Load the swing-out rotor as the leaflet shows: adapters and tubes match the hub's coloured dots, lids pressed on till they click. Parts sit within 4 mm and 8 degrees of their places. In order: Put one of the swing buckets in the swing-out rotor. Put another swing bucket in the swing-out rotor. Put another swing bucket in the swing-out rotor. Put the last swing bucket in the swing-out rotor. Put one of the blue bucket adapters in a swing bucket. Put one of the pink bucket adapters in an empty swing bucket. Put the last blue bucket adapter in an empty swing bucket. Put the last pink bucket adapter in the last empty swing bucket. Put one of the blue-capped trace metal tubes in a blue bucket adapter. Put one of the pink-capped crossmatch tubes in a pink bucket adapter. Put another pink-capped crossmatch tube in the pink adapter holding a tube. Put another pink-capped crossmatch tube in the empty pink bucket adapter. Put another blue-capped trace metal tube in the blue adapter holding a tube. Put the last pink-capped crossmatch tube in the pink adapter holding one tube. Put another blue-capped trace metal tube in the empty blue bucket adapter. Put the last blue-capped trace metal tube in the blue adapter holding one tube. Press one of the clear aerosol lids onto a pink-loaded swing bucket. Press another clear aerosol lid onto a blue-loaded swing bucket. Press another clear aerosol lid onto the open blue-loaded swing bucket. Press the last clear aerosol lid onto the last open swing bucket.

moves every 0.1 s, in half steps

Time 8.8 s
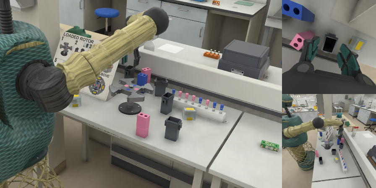C528 R496691706500600500411500545063e519599592

R499538502
R500534500
R498528499
R498518499
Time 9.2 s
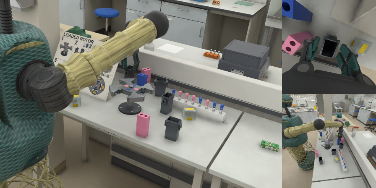C528 R496699706500600500410500545063e520603594

hold
R500502500
R500500500503500499476
hold
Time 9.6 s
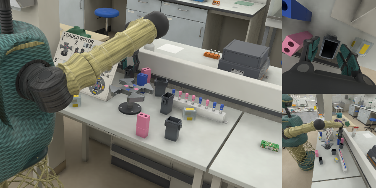C528 R496700706500600501410500545060e520603594

R500498500500500500500
hold
hold
hold
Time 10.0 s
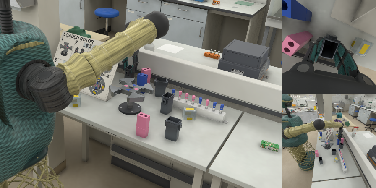C528 R496700706500600500410500545045e520603594

R500498500500500500491
hold
hold
hold
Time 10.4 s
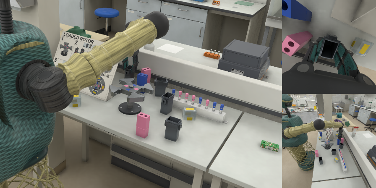C528 R496700706500600500410500545045e520603594

R498498499
hold
R498496499
hold
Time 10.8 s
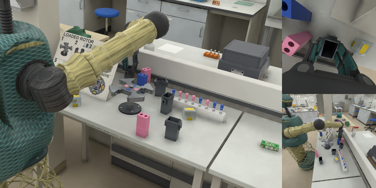C528 R496699706500600500410500545045e520603594

hold
hold
R500478500
R502456497
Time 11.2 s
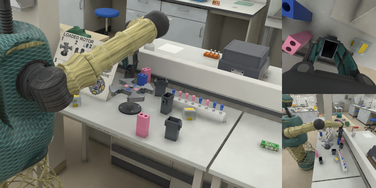C528 R496697706500600500410500545045e520602593

R507428488e500456479
R513412477500502500500
R519400471
R519404467
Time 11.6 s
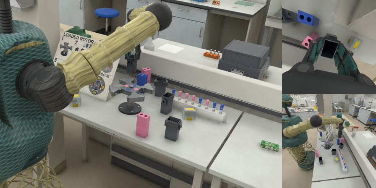C528 R499678701500600501411500545045e521592587

R523416460
R525432452
R527454437500502500500
R529468425e527468428
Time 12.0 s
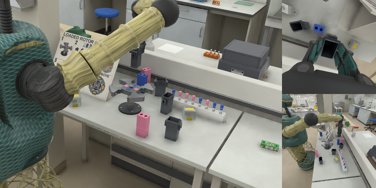C528 R505666689500600501411500546045e526584574

R523480423497502501500
R512486426497502501500
R501490418
R492490405500502500500
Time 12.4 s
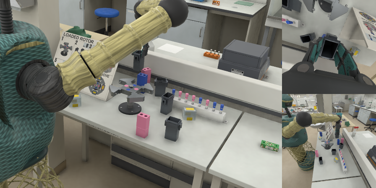C528 R508663672501600500412500547045e532579559

R475490398500504500500
R455492401499504502500e511472424
R436496411e503470437
R425498421497502501500e498472451
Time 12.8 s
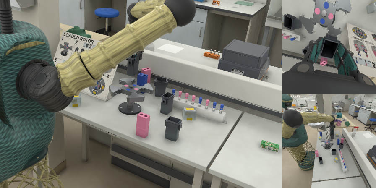C528 R498662652501600501413500549045e535573542

R423500433e494476467
R426504444499502502500e491480479
R434508458499502502500
R446512469499502502500
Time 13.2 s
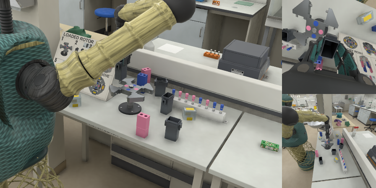C528 R484663640501600501414500550045e534568536

R465514485
R481514494
R492510498
hold
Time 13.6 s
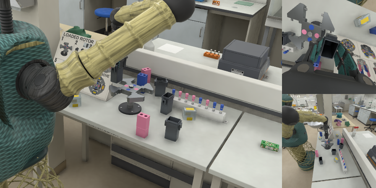C528 R480666639500600500414500551045e533568537

hold
hold
hold
hold
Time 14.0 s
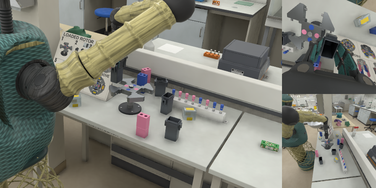C528 R480666639500600500414500551045e533568537

R501500503500502500500
R501506505
R502516504
R501530503
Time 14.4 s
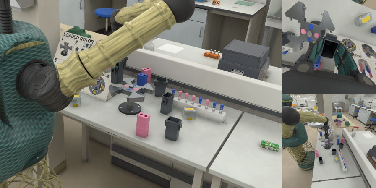C528 R481668639500600500414500551045e534569538

R500550500
R498566499
R499570502
R499564502
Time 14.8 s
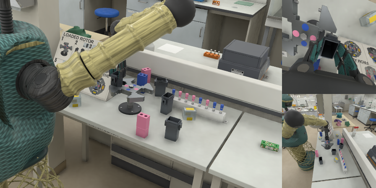C528 R481682640500600500414500551045e535574543

R500552500e504516521
R500540500e502512517
R500526500e501510510
R500514500e501508507
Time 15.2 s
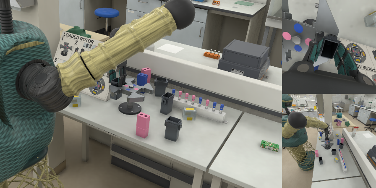C528 R481690639500600500414500552045e536577547

R500506500e501502503
hold
hold
R499500502499500502510
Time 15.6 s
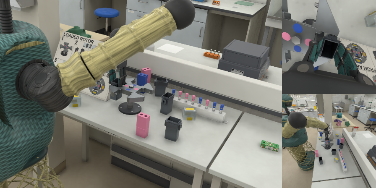C528 R481691639500600500414500552045e536577547

R499500502499500502509
hold
R498498499
R498498499
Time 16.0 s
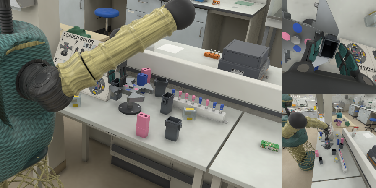C528 R481691639500600500414500552054e536578547

hold
hold
hold
R500480500
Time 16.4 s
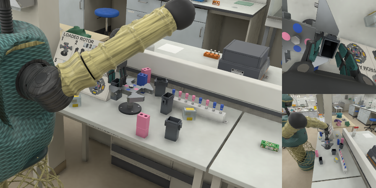C528 R481690639500600500414500552054e536578547

R503460499
R518456497
R537464491500502500510
R558480487
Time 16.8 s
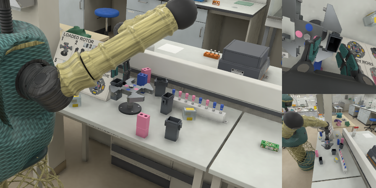C528 R486682638500600500415500552064e537576541

R571492485498504499500
R580498481
R584498481501504498500
R580500481
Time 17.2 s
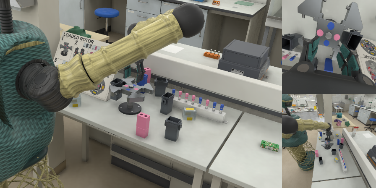C528 R504681635500600500416500554064e542579530

R573502482500502500500
R573502484498504499500
R579502483
R580504481499504497500
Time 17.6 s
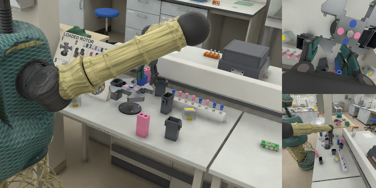C528 R521682631500600500417500556064e545583521

R583508480
R583510480500504500500
R580514481
R573522484
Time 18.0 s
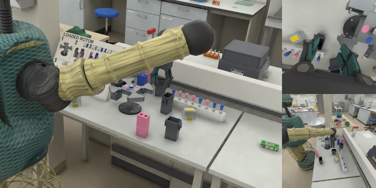C528 R538684627499600500419499558064e548588513

R562530487499502497500
R543528490
R522522494501502498500
R508512498
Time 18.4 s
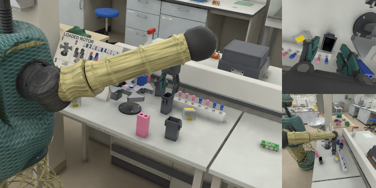C528 R546690625500600500419500559064e550592511

hold
hold
hold
hold
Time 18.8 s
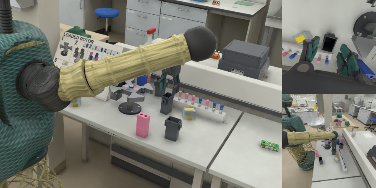C528 R547690625500600500419500559064e550593511

R500514500
R502528501
R500536500499502502500
R500534500e502506513
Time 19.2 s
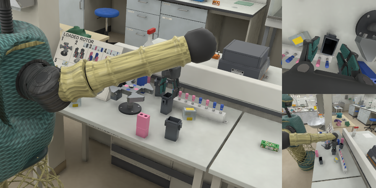C528 R547696625499600500420500560064e551595512

R500526500e501504510
R497516501
R498508499
hold
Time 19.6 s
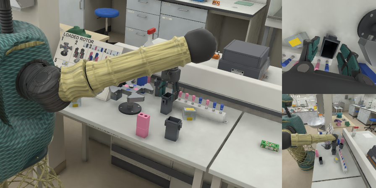C528 R547699625499600500420500560064e551595514

hold
R499498502501500498475
hold
hold
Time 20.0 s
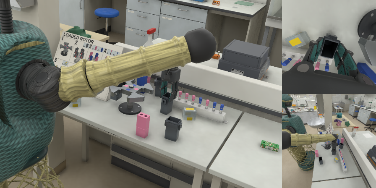C528 R547699625500600500420500560045e551595514

hold
hold
R498500499500500500491
hold
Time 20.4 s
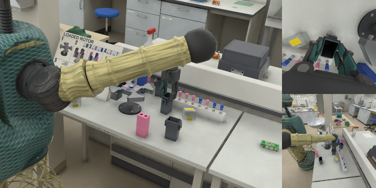C528 R547699625500600500420500560045e551595514

hold
hold
hold
R499482502
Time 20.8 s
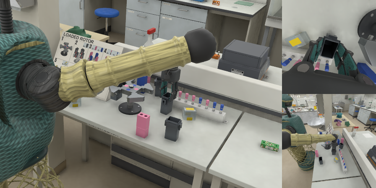C528 R547699625500600500420500560045e551595514

R497462501
R489436499500498500500
R478418494
R472406493498498499500
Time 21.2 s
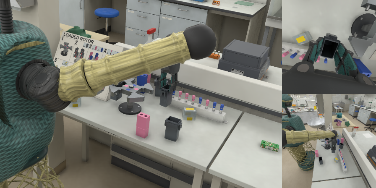C528 R544685624500600500419500559045e549590510

R470404492498496499500
R469406494499496502500
R467414493499496502500
R458432490500496500500
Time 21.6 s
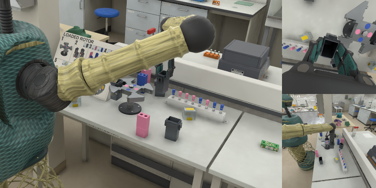C528 R537666622500600500417500556045e546583505

R444454484500494500500
R436476482500494500500
R436490482499494502500
R443502483499494502500
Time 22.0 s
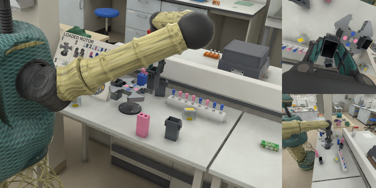C528 R524662618500600500415500553045e544579502

R452510487499494502500
R468514491
R484514496
R494508499
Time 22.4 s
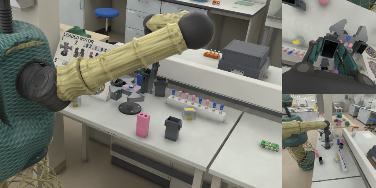C528 R519665617500600500414500551045e544579502

hold
hold
hold
hold
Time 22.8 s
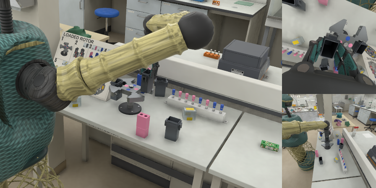C528 R519665616500600500414500551045e544579502

hold
hold
R499500502
hold
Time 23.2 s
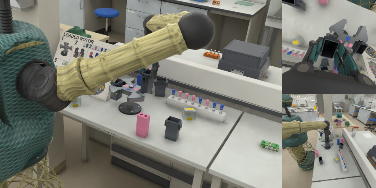C528 R519665617500600500414500551045e544579502

hold
hold
R498514499
R498534499501498498500
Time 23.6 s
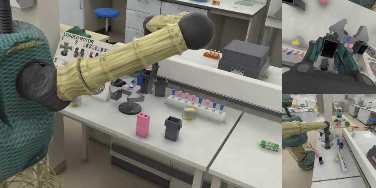C528 R519668617500600500414500551045e544580502

R498558499
R498570499500500500500
R498572499
R500564500
